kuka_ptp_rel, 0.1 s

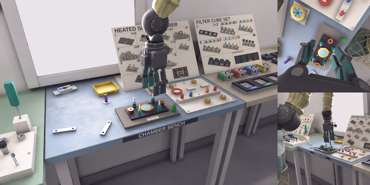R joints 147 26 2 126 -52 -29 -26, 583 -324 96, 1 0 -100, -87 49 0, 60. Torso joints 602. Base. Camera 298 285 440, 44 -76 -48, -87 -49 -2

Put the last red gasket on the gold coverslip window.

PTP_REL {A1 0.98, A2 2.46, A3 -1.36, A4 0.08, A5 -2.09, A6 -0.94, A7 -5.01}
